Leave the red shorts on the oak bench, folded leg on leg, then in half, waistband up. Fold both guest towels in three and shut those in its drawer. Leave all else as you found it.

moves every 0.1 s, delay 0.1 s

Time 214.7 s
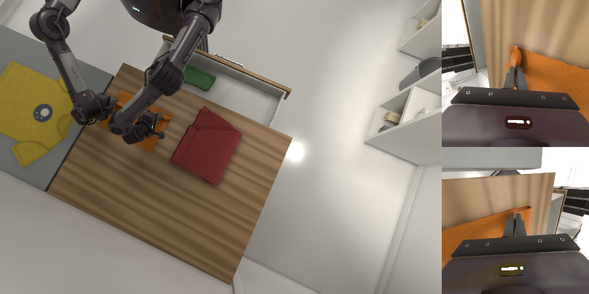C579 R377784359526578557533437571003e361683385 L429783341528575561468567432004e457683340

hold
hold
hold
R501498503
hold
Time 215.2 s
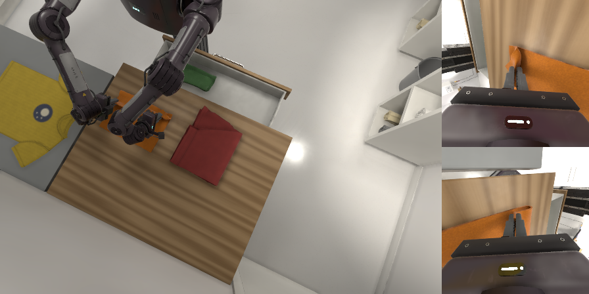C579 R377784359526578557533437571003e361683385 L429783341528574561468567433004e457683340

hold
hold
R500497501500501500511 L501497501500500500510
R499494501500501500525 L501495500500500500524
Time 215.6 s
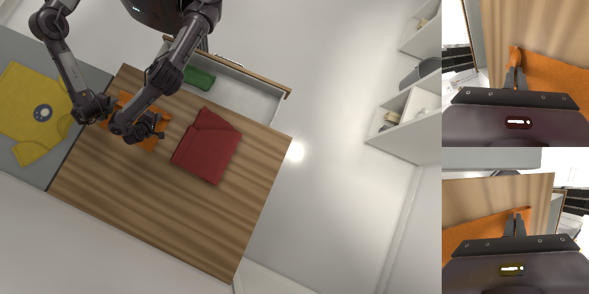C579 R377783359526578557533437571003e361683385 L429783341528574561468567433004e457682340

R499493500500500500500 L500494500
R499494499500500500526 L500493499
R499494498499500500500 L499493498499501500500
R498493497498500501503 L499493497497501501503
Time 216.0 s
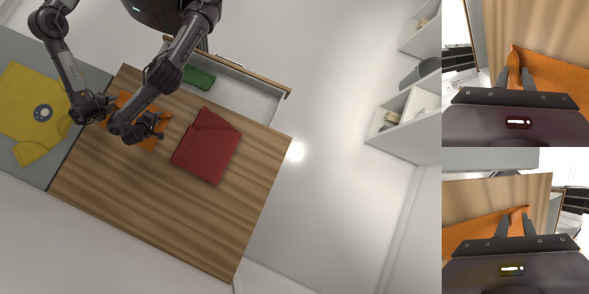C579 R377781358526578557533437571029e361682385 L429781340528574561468567433028e456681341

R497489494496500502500 L498490494495500502500
R496486491494500503500 L497486490494499503503
R495484490493500503500 L496484488493500503500
R494483489493500503504 L496484489493500503500
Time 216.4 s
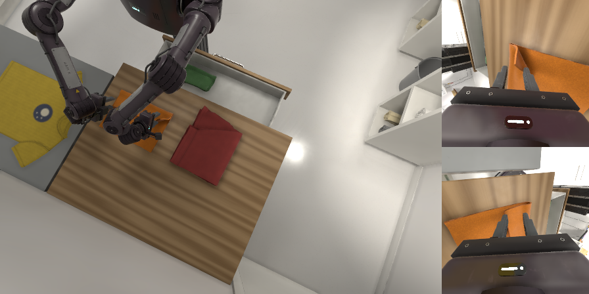C579 R375775353523584550536445576032e358676387 L427775335525581553466559427034e460675340

R495485491494500503500 L497486490494500503500
R497489494495500502500 L498490493496500502500
R499494497 L499495497
R499498500 L500498500499500500500
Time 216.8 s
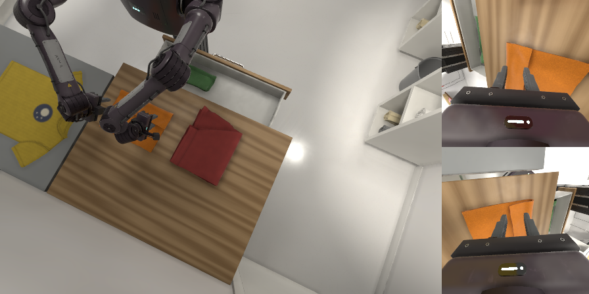C579 R373771350521587544537452579036e356672389 L426771331522585548464553423034e463672339

hold
hold
R499500499497500501500 L500500496497500501503
R497501495495500503504 L498501490494500503506
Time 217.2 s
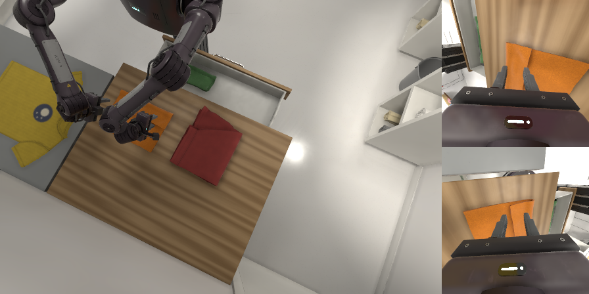C579 R372771349521588543537452579036e356672389 L426771331522585547464552423034e463671339

R495501492492500504500 L496501484490500505500
R494502489490500505506 L495502479487500506507
R493503487488500505500 L494503477486500506500
R493504486487500506500 L493504478486500507500
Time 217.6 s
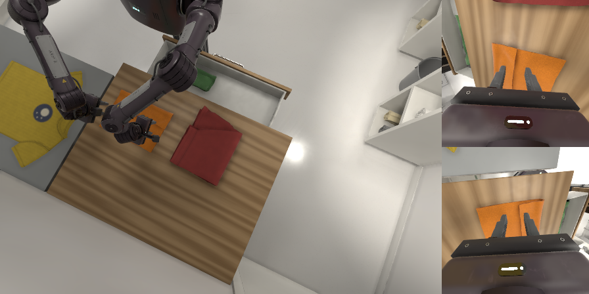C579 R370772344515594532540465585042e352671391 L423772322515593533460536416041e468670338

R492506486487500506500e487505506 L492506477485500507500e514507495
R492509486486500506500 L492509477485500507500e515513494
R492516485485500507500 L494516478485500507500e514516494
R493522486485500507500 L494522481486500507500
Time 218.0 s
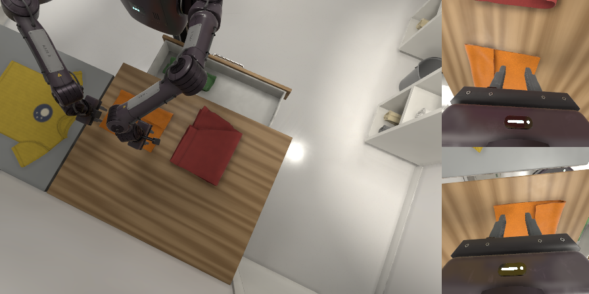C579 R366777337504600509542491590042e344672396 L420777310504600509458510410041e477674335

R496524492490500504500e494517500 L496524489491500504500
R498522498e496523498 L499522496496500502500
R499518500499500501500 L499518500
R500514502 L500513501
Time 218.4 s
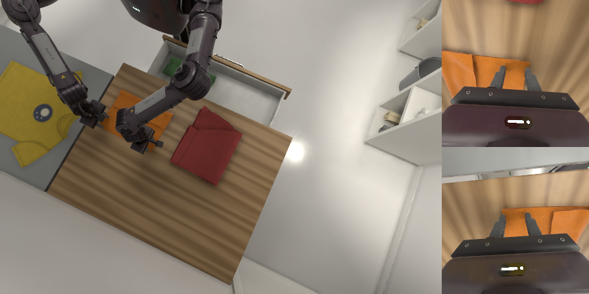C579 R364786334500600500542500591042e342678396 L418786307500600500458500409041e478678335

R501506502 L501506502
hold
hold
R500502501 L501503501
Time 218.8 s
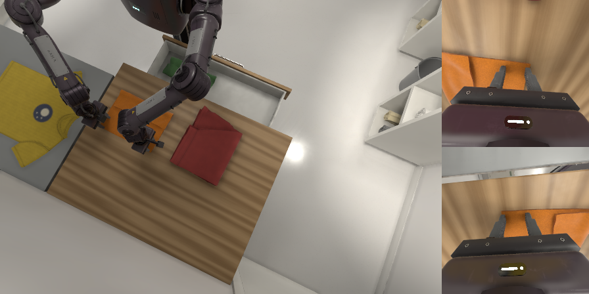C579 R365788334500600499542501591042e342680395 L418788307499600500458500409041e477680334

R500502501500500500495 L501503501500500499496
hold
hold
hold
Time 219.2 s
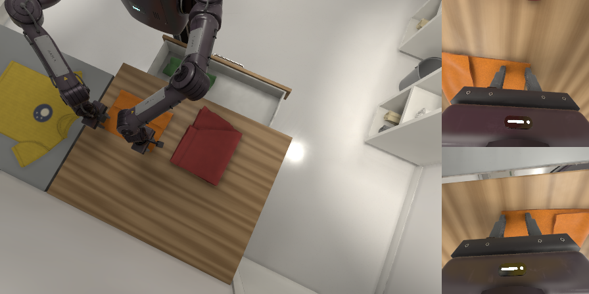C579 R365788334500600499542501591041e342680395 L418788307500600500458500409041e477680334

hold
L501503501500500500497
hold
hold
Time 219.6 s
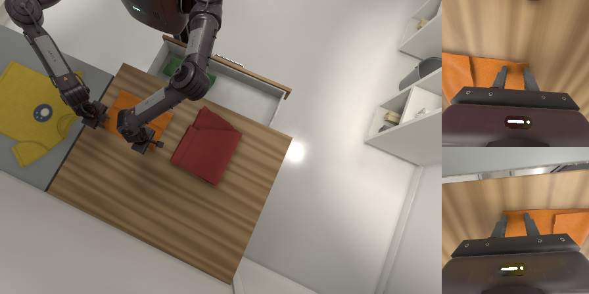C579 R365788334500600499542501591037e342680395 L418788307500600500458500409035e477680334

R500502502500500500495 L501503502500500500497
L502503503
R501501503500500500490 L502502504500500500495
R502501505 L503503504
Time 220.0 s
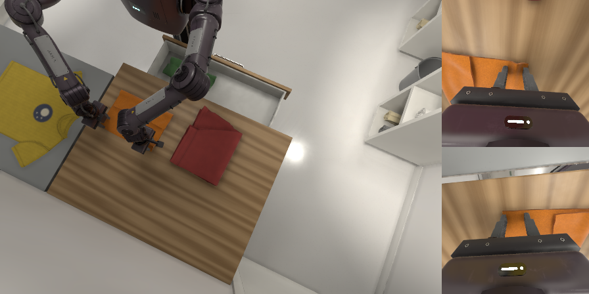C579 R365788334500600499542501591034e342680395 L418788307500600500458500409028e477680334

R501502505500500500495 L503503504500500500495
R501502505 L503502505
R501502505501500500495 L503503505500500500495
R502502505 L503503506
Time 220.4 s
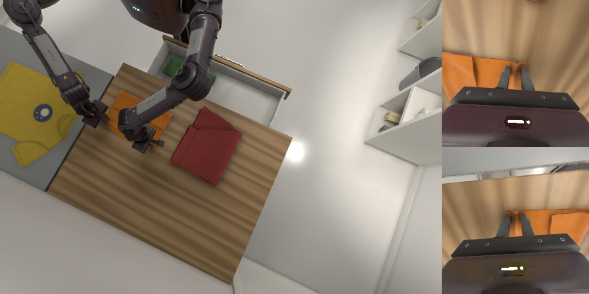C579 R365788335500600499542501591018e341680396 L419788308500600499458499409018e478680334

R502502505500500500491 L503503505501500499491
R502502506500500500491 L503503505501500499491
R501502505 L503503505
R502502506501500500495 L504503507501500500495
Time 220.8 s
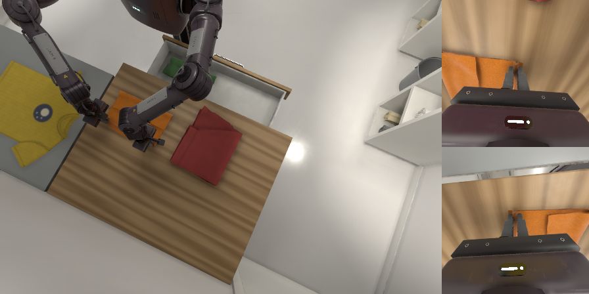C579 R366788336500600499542501591008e341680396 L419788309500600499458499409007e479680334

R503501508 L504503508
R503501507 L504503506
hold
hold
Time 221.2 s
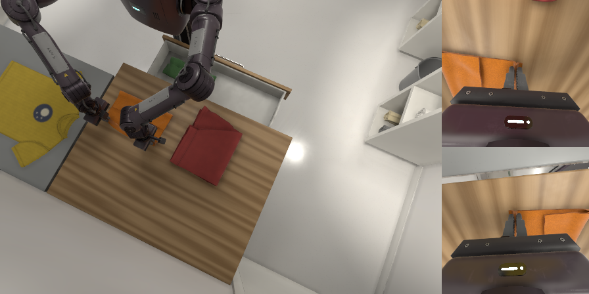C579 R366788338500600499543501590004e340679397 L420788310499600500458499409004e480679334

hold
R502497505498500501500 L504498506497500501500
R503492508494500503500 L505493509494500502500
R505486512490499505500 L507487512490500504500
R507482515487499506500 L508482515487500506500
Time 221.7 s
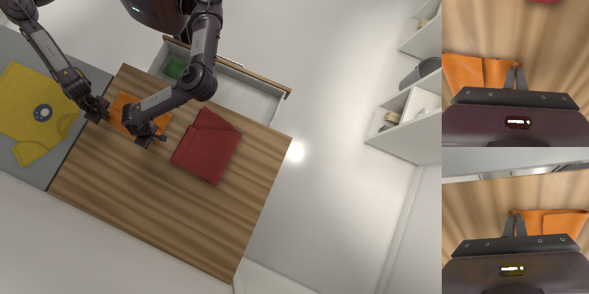C579 R367787339498600495543505590004e338678399 L421787312498600495458495410004e484678334

R509483517485500507500 L509483517485500507500e530500501
R510486517485500507500 L510486518485500507500
R510490517486500507500 L511490518486500507500
R510493518486500507500e500495502 L510492518486500507500
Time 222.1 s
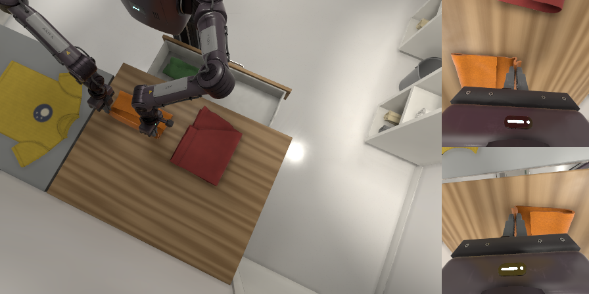C579 R371779347487595472540531586004e332672406 L425779320487595472460469414004e500676335

R510497518485500507500e505497496 L510496518485500506500
R510501518485500507500e508504490 L510501519485500506500e508513500
R509504518486500507500 L510504519485500507500e511522499
R509506518486500507500 L510506518485500507500e512527500
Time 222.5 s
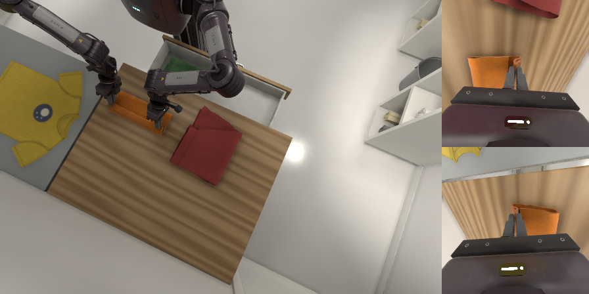C579 R375778354478586454536551578004e334672404 L429778327479586454463450422004e504678336

R509508516487500506500 L509508516487500506500e511526501
R508509514490500505500 L508509515490500505500
R506508511493500503500 L506507512493500503500
R504505508495500502500 L504505508495500502500
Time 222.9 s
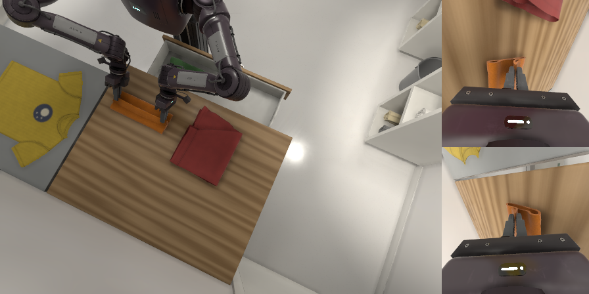C579 R379782360472574439531567568004e342680395 L433782334471574439469433433004e508688336

R501503505 L502502505497500501500
R500501503
R500500502499500500500
hold
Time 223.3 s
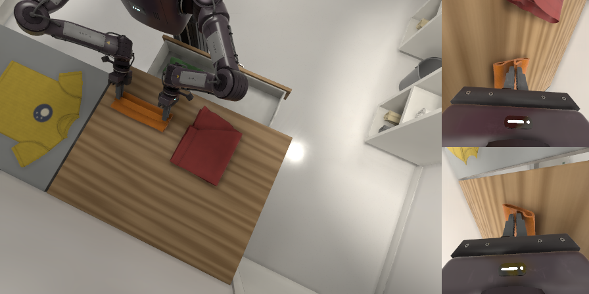C579 R380783362470571436530570565004e345685393 L435783336470571436470429436004e506687335

hold
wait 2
R500499501 L499499501
L498499500
hold
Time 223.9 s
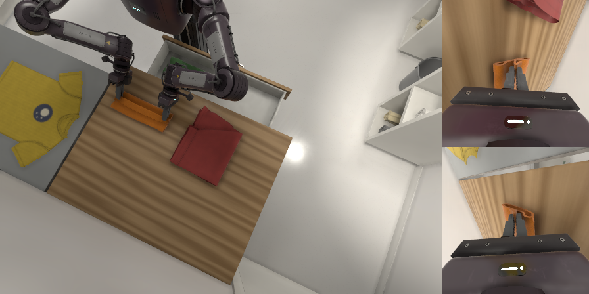C579 R380783362471571436530571564004e345685393 L434783336470571436470430436004e506687335

hold
hold
R501497502500500501510 L500496502499500500510
R501495503500500501526 L501494503499500500526
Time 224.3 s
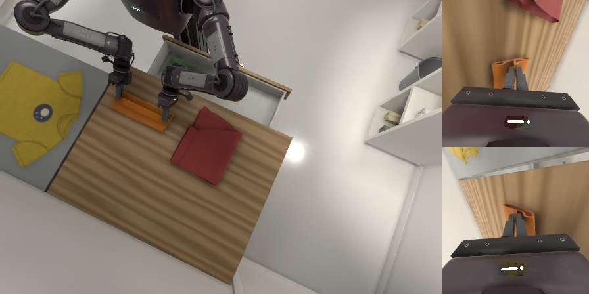C579 R380783362470571436530571564004e345685393 L434783336470571436470429436004e506687335

R502494504e505495497 L501494504
R502493504499500500527e507492496 L501494504500500500519
R502493505500500499500e505489497 L501493505501500500500
R503493506502500499500e505484499 L501493507503500499503
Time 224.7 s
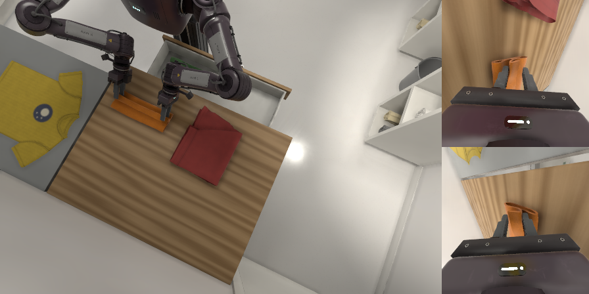C579 R381780364471571436530570564031e348682391 L435780337470571436470430436030e511690337

R504490509504500498500e502478502 L502490510505500498500
R505486512506500497505e501472505 L505486512506500497503e509524505
R506483514507500497500e496474508 L506483513506500497500e497511501
R506483514507500497500e489481512 L506483513506499497500e486493494
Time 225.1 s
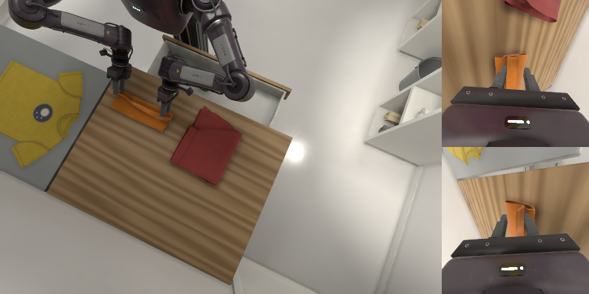C579 R382776367473576441532565569036e349674392 L436776341472577442468436430036e514697338

R504486512506501497500e489486511 L504486511505500497500e487485495
R503490509505500498500 L503490509504500497500e490486497
R502495506 L502494505
R501498502501500500503
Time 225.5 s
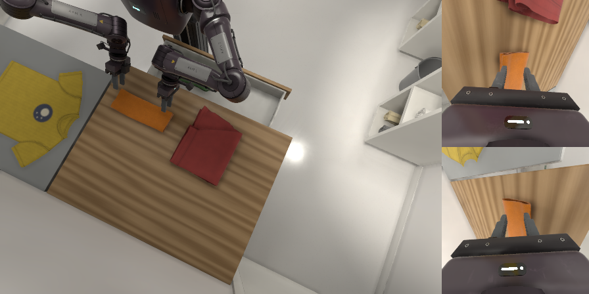C579 R384770372476582448534558574036e346667396 L438770345475582448466442426036e510692336

hold
hold
hold
hold
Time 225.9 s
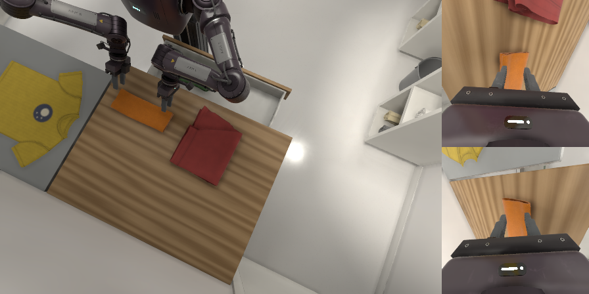C579 R384770371476582448534557575039e346667396 L438770345475582448466442426036e509692336

hold
hold
R500499501501498501500 L499499501500502498503
R500499500503495502500 L499499500500505496500e500491500
R500499499505492503500 L498498499500509494500e501483500
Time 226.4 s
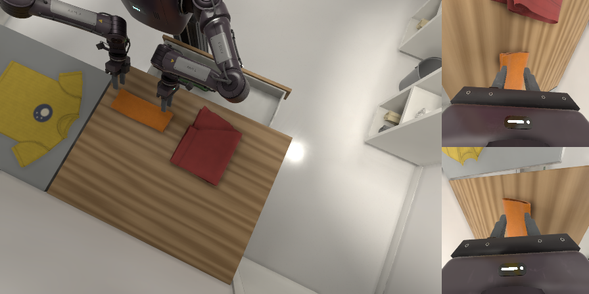C579 R384770371476582449532557576039e346666396 L438770345476582448463443427036e509692336

R500499498506489505503 L497498499501511492504e500480500
R499498498506488505500 L497498499501512491500e499482500
R500498497506488505500 L497498499500512491500e497484501
R500500497506488505500 L498500499500512492500
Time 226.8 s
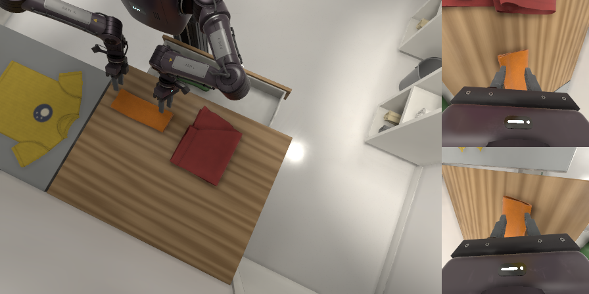C579 R384770370478585453515551585039e342664400 L437770343478585453444449434040e509684336

R499500498507488505504 L497499498500512492503e500493501
R500499498507488505500 L497499498501512492500
R500499498506488504500 L497499498501512492500
R500499498505488504500 L498499499500512493500
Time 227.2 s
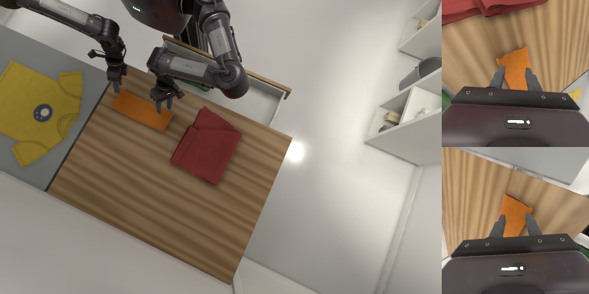C579 R384770368480588458494542591043e341663402 L436770342480588458427458446043e508681336

R500500498505488504500 L497499499500512493500
R500500498506488504500 L497499498500512493500
R500500498506487504504 L497500498500513494503
R500500497505487504500e499495503 L498500499501513494500
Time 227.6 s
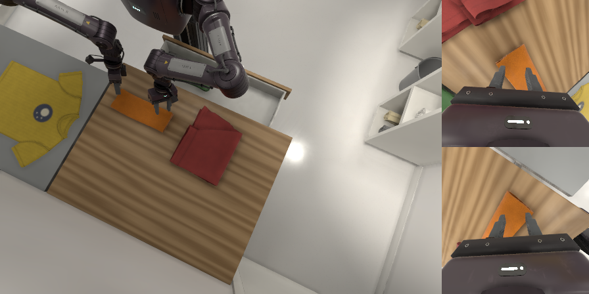C579 R384770367482591462475533591043e339662403 L435770341482591461414467461043e507679336

R500500497505487503505 L498500500501513494505
R501500498505485503500 L497500500501515494500e497496500
R501501498506484503506 L497501500501516493500
R501502498506483504500 L497502499501517493500
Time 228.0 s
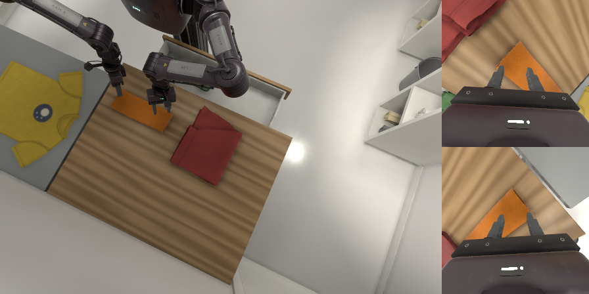C579 R384770365485593467451522584049e339659405 L434770340484593467404477484048e507678336

R501503498506483504500 L497503500501517493500
R502503499506483503500 L497503500501517493500
R502503498506483503503 L497503500502517493504
R501504498506483503500 L497504500502517494500
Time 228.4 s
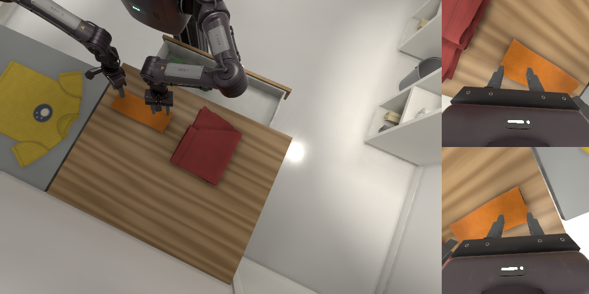C579 R385772364488595472429512570052e339659405 L432772339486595474401488509048e506678336

R501505498506484503500 L497505500502516494500
R501506498505485502500 L498506500501515494500
R501506498505487502500 L498506500501513495500e491499498
R501507499504489502500e502506495 L497507500501511496500e491498499
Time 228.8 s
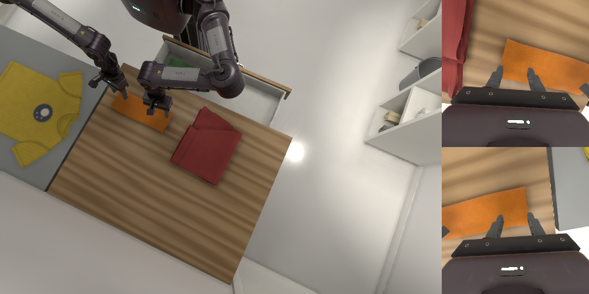C579 R385775362491597477416504554052e340660404 L431775339489597478405496530052e504678336

R501508498503491502500 L497507499501509497500
R500508498502493501500 L497508499501506497500
R500509497501496500500e498513496 L498509499500504498500
R500515498501498500500e495521495 L498514499
